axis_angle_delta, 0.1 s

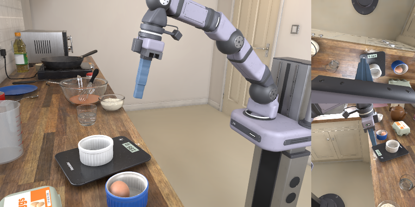R 612 87 1070, 21 0 -98, 0 100 0, 0. Camera 793 771 1278, -31 -90 -32, -95 32 2

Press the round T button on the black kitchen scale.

position: 3.9 0.3 -4.1; rotation: -0.11 -0.99 0.00 4.3
